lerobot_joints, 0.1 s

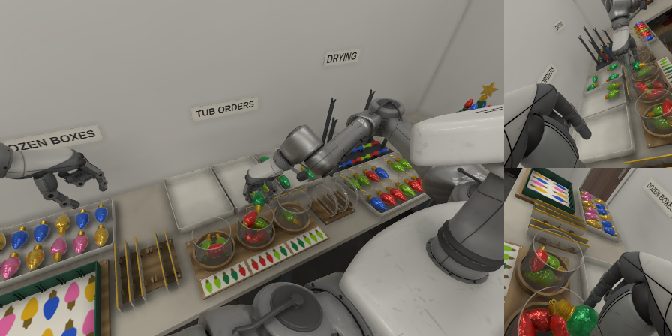R joints 86 44 -75 135 61 -63 56, 467 70 159, 0 -1 -100, 49 87 0, 21, tips 14 25 134, 16 77 135, 7 48 68, -11 47 60. L joints 75 104 -57 92 146 -78 -57, 521 481 313, 6 -16 -99, -36 92 -17, 28, tips 14 -21 134, 17 -81 136, 7 -47 80, -11 -44 71. Torso joints 593. Base. Camera 31 328 685, 69 -37 -62, -46 -89 2
{"right_j1.pos": 85.7, "right_j2.pos": 43.7, "right_j3.pos": -74.9, "right_j4.pos": 135.4, "right_j5.pos": 60.7, "right_j6.pos": -62.6, "right_j7.pos": 56.3, "right_grip.pos": 21, "right_thumb_x.pos": 14.4, "right_thumb_y.pos": 25.0, "right_thumb_z.pos": 134.1, "right_index_x.pos": 16.4, "right_index_y.pos": 76.7, "right_index_z.pos": 135.2, "right_middle_x.pos": 6.9, "right_middle_y.pos": 48.5, "right_middle_z.pos": 67.6, "right_ring_x.pos": -10.6, "right_ring_y.pos": 46.7, "right_ring_z.pos": 60.2, "left_j1.pos": 75.0, "left_j2.pos": 103.7, "left_j3.pos": -57.5, "left_j4.pos": 92.4, "left_j5.pos": 146.4, "left_j6.pos": -78.5, "left_j7.pos": -56.5, "left_grip.pos": 27, "left_thumb_x.pos": 13.6, "left_thumb_y.pos": -20.6, "left_thumb_z.pos": 134.2, "left_index_x.pos": 16.6, "left_index_y.pos": -81.4, "left_index_z.pos": 135.7, "left_middle_x.pos": 6.9, "left_middle_y.pos": -47.3, "left_middle_z.pos": 79.8, "left_ring_x.pos": -10.7, "left_ring_y.pos": -43.7, "left_ring_z.pos": 70.9, "t1.pos": 593.1, "forward.pos": 0.0, "left.pos": 0.0, "turn_left.pos": 0.0}

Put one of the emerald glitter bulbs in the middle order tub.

{"right_j1.pos": 84.4, "right_j2.pos": 40.0, "right_j3.pos": -78.3, "right_j4.pos": 134.7, "right_j5.pos": 55.9, "right_j6.pos": -63.7, "right_j7.pos": 60.5, "right_grip.pos": 6, "right_thumb_x.pos": 15.3, "right_thumb_y.pos": 37.3, "right_thumb_z.pos": 131.7, "right_index_x.pos": 18.4, "right_index_y.pos": 64.4, "right_index_z.pos": 133.3, "right_middle_x.pos": 6.9, "right_middle_y.pos": 48.1, "right_middle_z.pos": 67.9, "right_ring_x.pos": -10.6, "right_ring_y.pos": 46.1, "right_ring_z.pos": 60.3, "left_j1.pos": 74.3, "left_j2.pos": 103.7, "left_j3.pos": -56.9, "left_j4.pos": 92.7, "left_j5.pos": 146.4, "left_j6.pos": -78.2, "left_j7.pos": -56.5, "left_grip.pos": 27, "left_thumb_x.pos": 13.1, "left_thumb_y.pos": -21.1, "left_thumb_z.pos": 134.2, "left_index_x.pos": 16.7, "left_index_y.pos": -81.4, "left_index_z.pos": 135.6, "left_middle_x.pos": 6.9, "left_middle_y.pos": -47.3, "left_middle_z.pos": 79.2, "left_ring_x.pos": -10.6, "left_ring_y.pos": -43.7, "left_ring_z.pos": 70.8, "t1.pos": 595.1, "forward.pos": -0.2, "left.pos": 0.1, "turn_left.pos": 0.0}
